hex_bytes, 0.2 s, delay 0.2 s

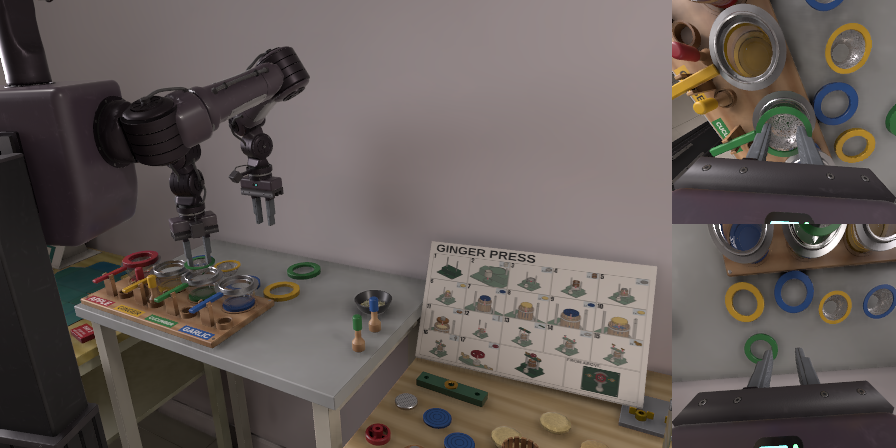R -226 465 1386, 0 100 0, -85 0 53, 31. L -386 521 1258, 0 100 -1, 88 1 47, 35. Base. Camera 636, -2 33 94, 100 7 0

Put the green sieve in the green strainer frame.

800800800800800800B798068048A88008008009FF800800800
